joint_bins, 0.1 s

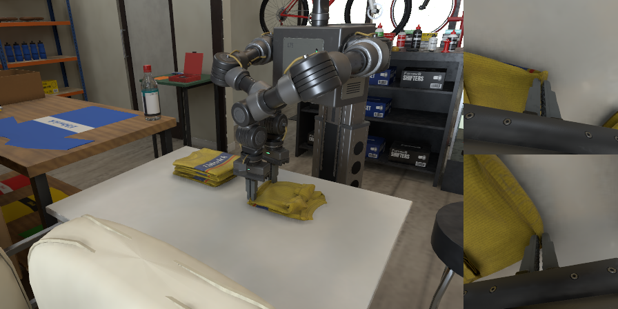R joints 84 -21 -113 88 -69 -5 12, 350 114 26, 0 0 -100, 15 -99 0, 6. L joints 89 22 -119 101 -61 -6 13, 486 178 27, 0 0 -100, 43 -90 0, 4. Torso joints 720. Base. Camera 1035 978 560, -48 -80 -37, -85 52 -3

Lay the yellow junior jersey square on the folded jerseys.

130 128 130 129 127 129 129 14 130 128 129 129 127 129 129 0 128 128 128 128
